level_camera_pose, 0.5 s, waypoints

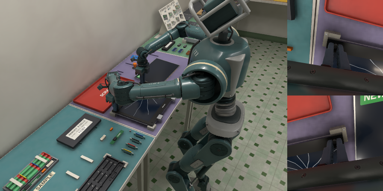R -13 891 1351, 0 100 0, 48 0 88, 9. L -165 891 1070, -1 100 0, 47 0 88, 9. Base. Camera 937, 0 60 80, 100 1 0
R497723588500600500548500588009 L459723517499600500547500588009 B500500500

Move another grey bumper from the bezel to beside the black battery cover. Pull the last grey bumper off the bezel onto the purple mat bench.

R497723588489599506548500588000 L459723517489599506547500588000
